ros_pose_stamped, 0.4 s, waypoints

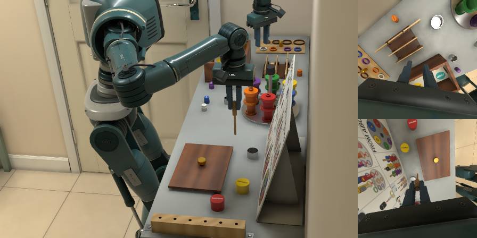R 371 -397 221, 0 0 -100, -97 23 0, 12. L 520 206 141, 0 0 -100, -83 -55 0, 29. Base. Camera 284 -1763 1009, -5 86 -52, 100 1 -8
right_pose: {position: {x: 0.3711, y: -0.3969, z: 0.2211}, orientation: {x: 0.622, y: -0.783, z: -0.002, w: 0.001}}
right_gripper: {position: 0.0117}
left_pose: {position: {x: 0.5203, y: 0.2059, z: 0.1414}, orientation: {x: -0.881, y: 0.472, z: 0.002, w: 0.000}}
left_gripper: {position: 0.0286}
base: {forward: 0.0000, left: 0.0000, turn_left: 0.000}

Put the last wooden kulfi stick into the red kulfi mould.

right_pose: {position: {x: 0.4466, y: -0.2506, z: 0.2217}, orientation: {x: 0.622, y: -0.783, z: -0.002, w: -0.002}}
right_gripper: {position: 0.0000}
left_pose: {position: {x: 0.5202, y: 0.2060, z: 0.1411}, orientation: {x: -0.881, y: 0.472, z: 0.002, w: 0.000}}
base: {forward: -0.0001, left: -0.0002, turn_left: 0.000}
